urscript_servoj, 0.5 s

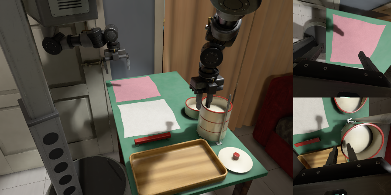R joints 77 61 -119 103 -51 -14 60, 395 -448 157, 1 0 -100, 93 -37 0, 29. L joints -2 10 -42 114 13 -102 95, 332 105 121, 9 0 -100, 90 -42 8, 110. Torso joints 945. Base. Camera -169 -852 625, 49 68 -54, 80 -60 -1
servoj([1.3461, 1.0699, -2.0842, 1.7937, -0.8839, -0.2524, 1.0464]) # right
rq_move(188) # right
servoj([-0.0282, 0.1706, -0.7366, 1.9820, 0.2245, -1.7876, 1.6645]) # left
rq_move(0) # left
set_torso([0.945])
set_base([0.000, 0.000, 0.0000])

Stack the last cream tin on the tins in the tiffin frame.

servoj([1.3927, 0.8493, -2.0490, 1.8115, -0.9902, -0.2540, 1.2980]) # right
rq_move(173) # right
servoj([-0.0265, 0.1719, -0.7407, 1.9847, 0.2237, -1.7905, 1.6696]) # left
set_base([0.000, 0.000, 0.0001])
